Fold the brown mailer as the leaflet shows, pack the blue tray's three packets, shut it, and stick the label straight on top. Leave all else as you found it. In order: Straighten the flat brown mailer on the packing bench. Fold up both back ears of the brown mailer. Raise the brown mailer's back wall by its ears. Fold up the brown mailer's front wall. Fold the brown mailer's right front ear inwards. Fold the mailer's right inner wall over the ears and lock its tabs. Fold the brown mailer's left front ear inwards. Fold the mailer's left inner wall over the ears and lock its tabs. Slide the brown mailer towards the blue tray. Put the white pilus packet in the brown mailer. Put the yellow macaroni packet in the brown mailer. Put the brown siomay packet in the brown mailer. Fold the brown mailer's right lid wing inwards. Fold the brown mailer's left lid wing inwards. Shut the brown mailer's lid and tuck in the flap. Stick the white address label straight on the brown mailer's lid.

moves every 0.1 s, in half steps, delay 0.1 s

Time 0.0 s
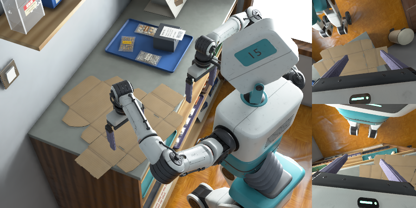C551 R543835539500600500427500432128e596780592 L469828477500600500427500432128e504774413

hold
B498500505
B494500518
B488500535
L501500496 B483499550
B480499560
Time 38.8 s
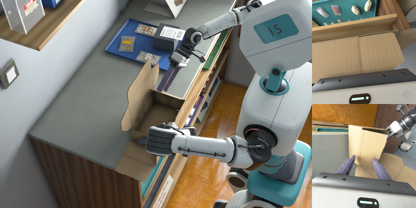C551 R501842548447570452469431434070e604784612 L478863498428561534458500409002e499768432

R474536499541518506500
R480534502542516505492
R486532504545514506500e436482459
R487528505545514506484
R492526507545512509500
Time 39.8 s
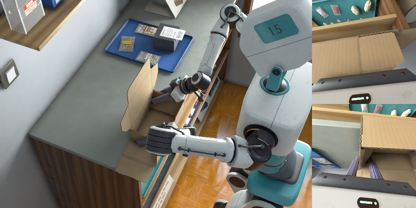C551 R495856550430566528457493410034e573776589 L478863498428561533459500409002e499768432

R499520503509498504500
hold
hold
hold
R500512507499500498490
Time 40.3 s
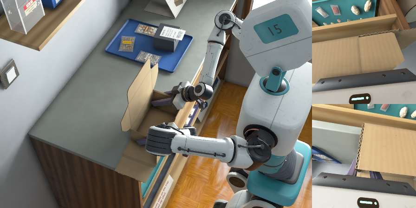C551 R495859550427560533458500409033e569779586 L478863498428561533458500409002e499768432

R500518512499500498490
R502516515502500499467
R504510514
R504510514501502497500
hold
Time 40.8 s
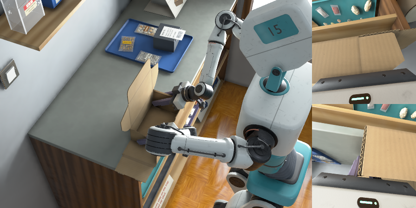C551 R496861551426559532459498409024e570780588 L478863498428561533458500409002e499768432

hold
R496516498
R496524498
R496534498500500500505
R496538498
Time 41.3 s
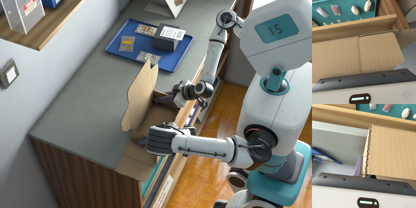C551 R496861553427560533458500409009e571780588 L478863498428560533458500409002e499768432

R495540496
hold
R494526501
L499518498
hold
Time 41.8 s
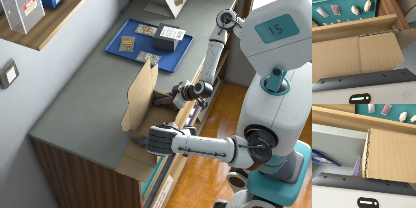C551 R497863552429563531459499409014e571780588 L478863498428560533458500409002e499768432

hold
R492516502504502507486 L500510500500502500524
R493510504 L500498500499502498500e498506478
R493508504 L501476497498502492500e504494451
L499448494496500489500e511478431
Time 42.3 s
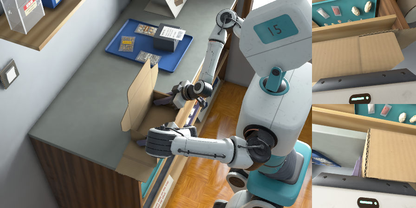C551 R497863552429563531459499409014e571780588 L479863497429562533458500409024e499768430

L508420490e515484419
L520410483502496499500e514500422
L522428473507482491500e511514440
L518456468510468478500e510508462
L517480469513458467500
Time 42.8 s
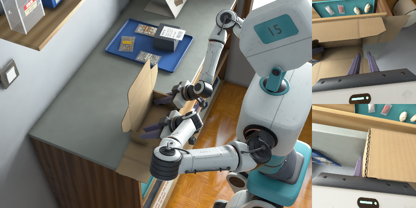C551 R496863552429563531459500409009e571780588 L484843492432568528467506406026e503766411

L516490472514456464500
L517496474513456462500
L519496473514456461500
L519494473514456461500
R495510503504502507500 L520496474513456462500
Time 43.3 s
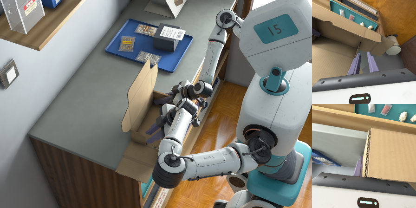C551 R496863552429563531459500409009e571780588 L489840485451586514512523403026e505766404

L521498476513456462500
L525502476513458462494e512506470
L530506476514458461500e515510466
L532508476514456461500
L532510476513456462500
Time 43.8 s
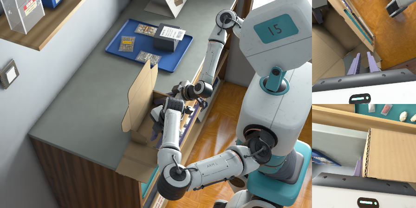C551 R496862552429562532459500409009e571780588 L497839478480597512558522422025e509768396

L533508478513458462495
L533508478514458461500
L532516479514460464500
L518550487510470473500
L502584496504482484516
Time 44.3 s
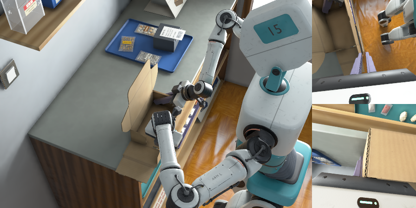C551 R496862552429562532459500409009e571780588 L505842472505598521587506451015e515775384

L487582505500492493500
R496512505 L477562511502498499540e487504517
L474532522501500502540e482496525
L477510536500500500540
L489502557500500500540
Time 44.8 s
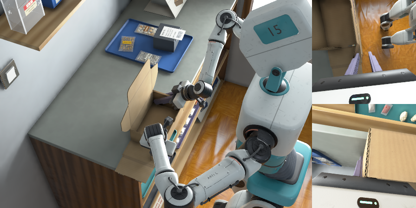C551 R496862552429563532459500409009e571780588 L502859475511596524591500458047e512779386

L503500572500500500503
L513500574
L514500564501500502460
L513502550
L512500537502500499460e489488537
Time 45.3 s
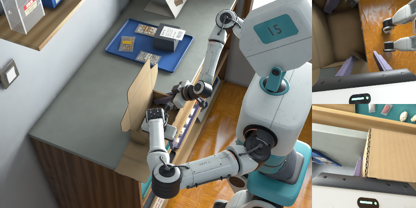C551 R496863552429563532459500409009e571780588 L504859492511597523591500459061e503777402

L514500524502500499460e494488522
L514500512e497498511
L510502506
L504502502
hold
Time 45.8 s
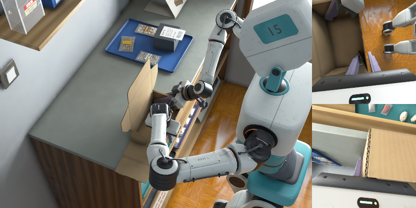C551 R496862552429562532459500409009e571780588 L507859497511596524591500459024e502776408

hold
L500502500500502500497
hold
hold
hold
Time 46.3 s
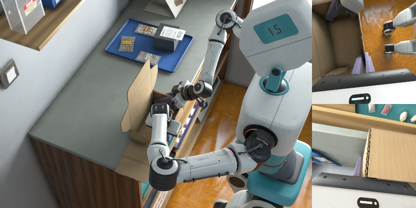C551 R496863552429563532459500409009e571780588 L507859497510596524591501459010e502776408

hold
L495498503499502498530
L490490503499502498520
L491458501
L491426493502502499516
L493422483507514508500
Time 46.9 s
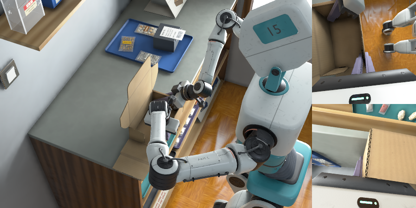C551 R496863551428563530459496409009e571780589 L506856497510597523591500459010e502775408

L491450466508526518491
L487486459512536528500
L485512455514542531496
L484522454515544533500
L484524454515544533495
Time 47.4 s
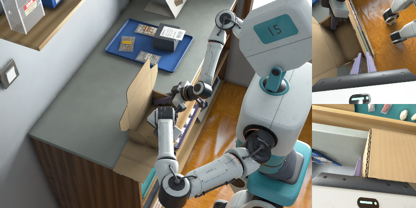C551 R496862552429562532458499409009e570780588 L503846487497594533572525435017e509775392

L487524454515544533500
L487524454514542531497
L486520457515542533500
L488520456515544533492
L490520455515544533500
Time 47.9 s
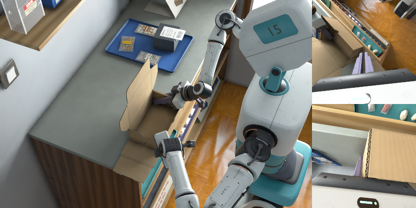C551 R496862552429562532458499409009e570780588 L499851474485585551528553420000e527786370

L490522455513544534500
L489522458513544534500e583526463
L490524459514542531500
L491548468511534526500
L492578479507524519500
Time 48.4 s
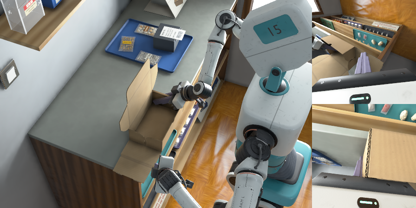C551 R496862552429562532458499409009e570780588 L497858462485572568479565427000e550793358

L490588492503514510500
L487580501
L477554511e449496523
L467522515e458498523
L474484511
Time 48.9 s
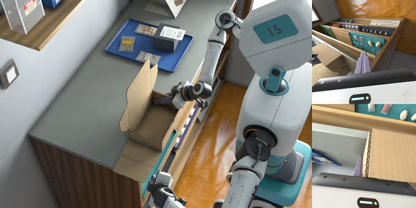C551 R496862552429562532458500409009e570780588 L492877462486569571468565431000e542793361

L490456506
R500512504 L503438510502500499500e527504487
L506430515505500497500e524496486
L511426519506502494500
L513426522508506490500
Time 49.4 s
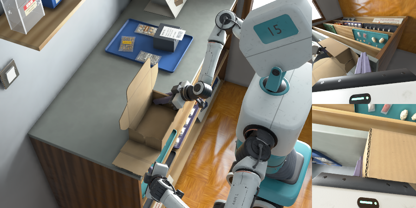C551 R496862552429562533458499409009e570780588 L491863465487568572469567432000e544793361

L502424527507510489500
L488426528505512485510
L481432539505516481508
L478442550504520479515
L476452558500524477500
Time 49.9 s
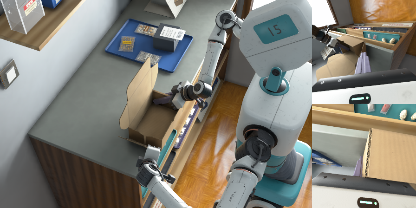C551 R496862552429562532458499409009e571781588 L490843473505565576472574439001e537790364

L479462563497526476500
L483472561496522481500
L486482552495516487500
L490490531498510492500
hold
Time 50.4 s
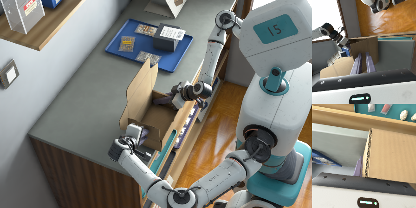C551 R496862552429562532458499409009e570780588 L486835487531564570473577441015e514780383

hold
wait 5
L499502503
hold
hold
L498502501
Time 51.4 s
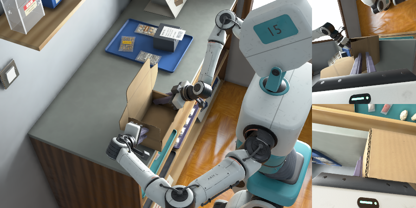C551 R496862552429562533458499409009e570780588 L485835488532564570473577442015e513780385

hold
L498502504500498500516
L491504508501496502500
L481510516501494506538
L472518531501488513500
L470524543500482521529
L470532548495478526500
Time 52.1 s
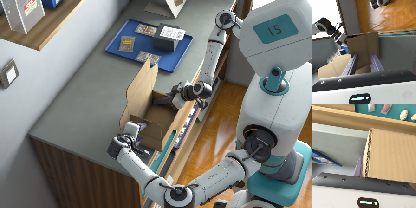C551 R496862552429562533458499409009e570780588 L482837492525565572472576441053e512781386

L475536547489474532505
L478538541486476536500
L482536532482478536500e488456530
L484534521481482534500
L488530514481486534492e483458547
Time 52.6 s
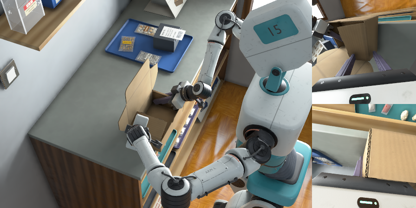C551 R496863552430563534457500410009e570780587 L476846503490574566465560428070e510774391

L491530508478488534500e480490542
L490528506477488536484e476518542
L488526503478488538500
L493520504479492540490
L493526500481494539490
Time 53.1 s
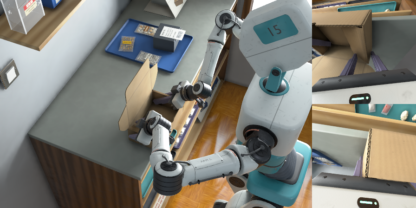C551 R496863552430563533457500410009e570780588 L474853504457577548458530414054e504772403

L492532498484496540490
L491532493488496535490
L494530494491498528495
L495522496494500517500
hold
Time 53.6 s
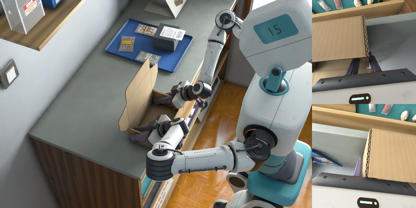C551 R496863552429563533457500410009e570780588 L472859503430562536457503410034e499779418

L495506499
hold
hold
L494510494500498500486
L492514491500498500467
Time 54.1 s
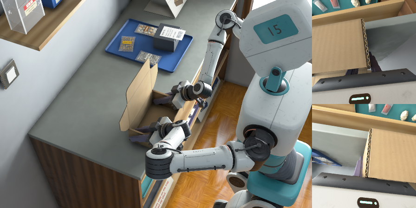C551 R496862552429562533458500409009e571780588 L472860503428560535456501410033e498780419

L491514489500498500500
L490512487
hold
hold
hold
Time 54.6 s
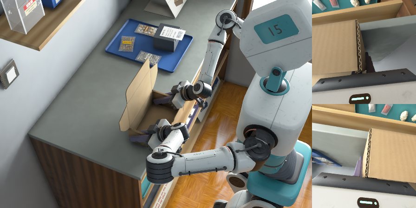C551 R496863552429563533458500409009e570780588 L471861501428560535458502410010e499781416

L501516502e497500515
L502526503e497490530
L501536502500500500510e496480544
L501540502500500500505e495488540
L501540502e496506528
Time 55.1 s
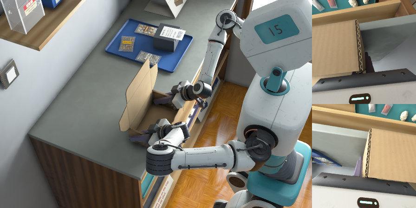C551 R496863552429563533458500409009e570780588 L470861501427560534458500409009e498776421

Le496516521
L499538503
hold
hold
hold
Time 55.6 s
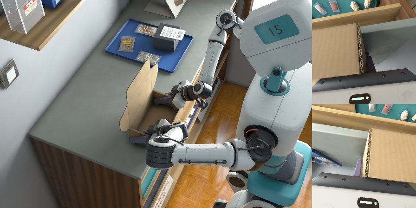C551 R496862552429562533458500409009e570780588 L472863501430563534457501410014e499773423

R494506501 L492510502503498510511e494530501
R489502502503500505500 L495494499e496532486
R489500502 L506464494e500532461
L525432488e506524443
L541416478e511496445
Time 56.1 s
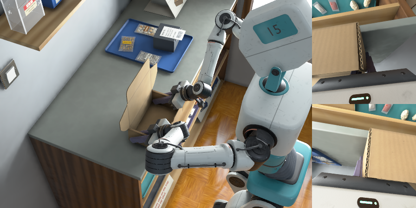C551 R495862552428562533459500409009e571780588 L471862500430563533458501409014e499776418

R498500504 L543416475502502499505e520468451
R504494514 L542430485505504481500
R512488528 L541448495510508462500
R529488550501504502500 L535464505514510452500
R544494571 L530474512515512450500
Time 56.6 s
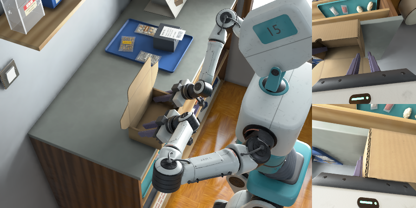C551 R496861555428560534458500409009e572779590 L483840495439570538456510411030e506770401

R550500585498504501500 L524480514511510456500
R550502585 L519484512510508466500
R542502568499504498500 L510492506506506483500
R532500551e554510533 L501496502501502495500
R516498528500504500500e534516522
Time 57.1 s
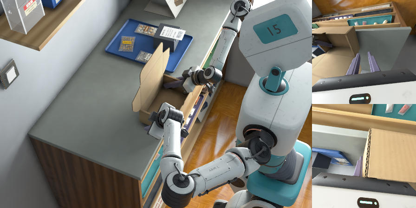C551 R509860576429560536455500411009e590777604 L489835498469581550456534417030e512769390

hold
R500502500
hold
hold
hold
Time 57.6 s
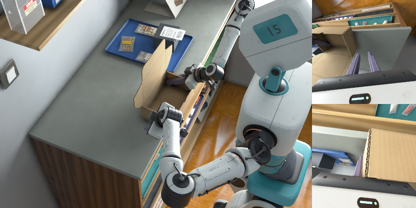C551 R511860579429560537454500411009e594779607 L489835498470581549456534417030e512769390

R501500502
hold
hold
hold
B504500500
B515500500
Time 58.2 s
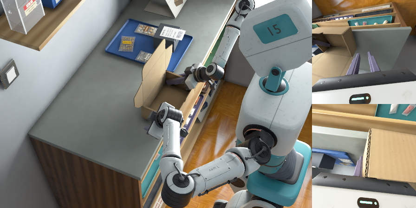C551 R511860579429560537454500411009e594779607 L489835498469581549456534417030e512769390

B531500500
B544500500
B553500500
B555500500
B551500500
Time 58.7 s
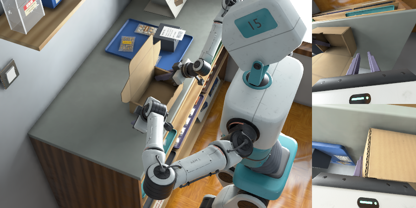C551 R495860588429560537454500411009e578779615 L473835506469581549457534417030e496769399

B542500500
B529500500
R503496498 B513500500
hold
hold
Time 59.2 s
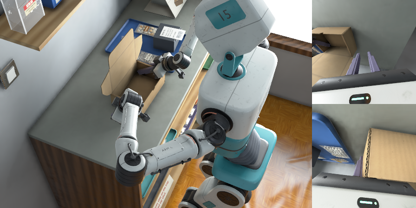C551 R477861597430561537454500411009e561779625 L455836516470582549457534417030e478769408

hold
L498502501
hold
hold
R498510501
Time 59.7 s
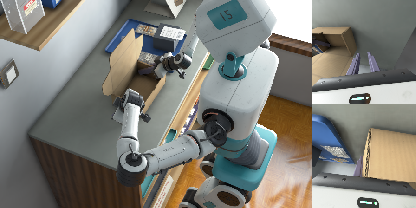C551 R478860597429560537454500411009e561779624 L456835515469581549456534417030e478769408

R496518500500500500516 L498498501499498498500
R496512500 L498492504501492490500
R500502500 L495482507502482480500
R510482497 L492472510501472469500
R520458491 L492464514501466462500
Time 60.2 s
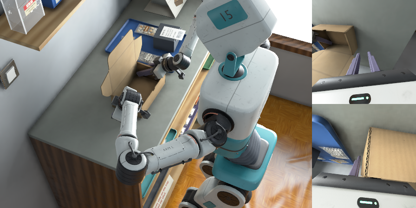C551 R477862597430561537454500411025e560779624 L455833516472583548465538414030e478768409

R533434485 L493462516503464459500
R544422484498502501500 L492462514502464457500
R549426501492512498500 L490460515502464457500
R550442522485524495504 L491460517502464460500
R540470541479534492500e545472509 L491462517502464460500e494484529
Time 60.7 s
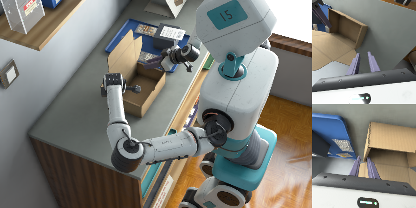C551 R486847594430561537452499412025e570770627 L453824519489590543507544410030e475763417

R531492556472542491508 L491460517503462459500
R525502562469546490500 L488458519503462459500
R525504562470546488524 L487458521502464460500
R524502560470544488500 L482460525502464460500
R522502557471544489522 L476460526503464459504
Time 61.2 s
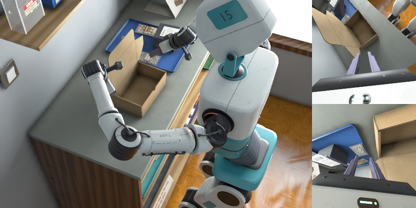C551 R496841609453578542421484441052e581767629 L450811525512588546558531424030e473760426

R513502550471544489500 L471458529503464459500
R505502544469546490525 L467458531502464460500
R499502538469546490500e484494496 L471466526501470467500
R493502532471544489528 L479476519502478476500
R477500520471544489500 L487486510502488487500
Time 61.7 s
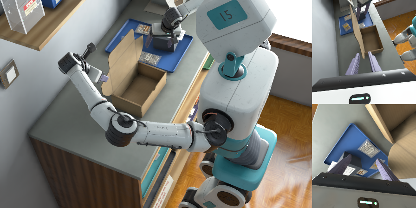C551 R499842622478592531403482485098e583768630 L443800533528580554586504449034e469760438

R463500508471544489500
R452496501471544489500
R449496495472542491500
R453498495477536493500
R464498498484526496500
